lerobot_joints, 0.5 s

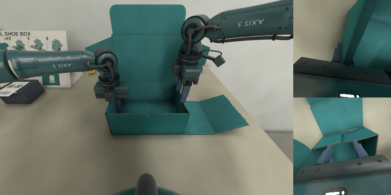R joints 127 28 -121 95 -58 77 -35, 466 -127 121, 1 1 -100, -100 1 -1, 60. L joints 103 33 -102 98 -80 84 -117, 466 125 41, 1 0 -100, 1 -100 0, 9. Torso joints 245. Base. Head 0 39. Camera 111 0 384, 78 0 -62, 0 -100 0
{"right_j1.pos": 127.1, "right_j2.pos": 27.8, "right_j3.pos": -121.2, "right_j4.pos": 94.7, "right_j5.pos": -57.9, "right_j6.pos": 77.1, "right_j7.pos": -35.1, "right_grip.pos": 55, "left_j1.pos": 102.9, "left_j2.pos": 32.9, "left_j3.pos": -102.2, "left_j4.pos": 97.6, "left_j5.pos": -80.1, "left_j6.pos": 83.8, "left_j7.pos": -116.5, "left_grip.pos": 9, "t1.pos": 244.7, "forward.pos": 0.0, "left.pos": 0.0, "turn_left.pos": 0.0, "pan.pos": -0.1, "tilt.pos": 38.9}

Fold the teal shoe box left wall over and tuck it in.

{"right_j1.pos": 127.1, "right_j2.pos": 27.8, "right_j3.pos": -121.2, "right_j4.pos": 94.5, "right_j5.pos": -57.8, "right_j6.pos": 77.2, "right_j7.pos": -35.3, "right_grip.pos": 55, "left_j1.pos": 102.8, "left_j2.pos": 33.3, "left_j3.pos": -102.1, "left_j4.pos": 98.3, "left_j5.pos": -80.3, "left_j6.pos": 83.2, "left_j7.pos": -116.1, "left_grip.pos": 0, "t1.pos": 243.7, "forward.pos": 0.1, "left.pos": -0.1, "turn_left.pos": 0.0, "pan.pos": -0.1, "tilt.pos": 38.9}
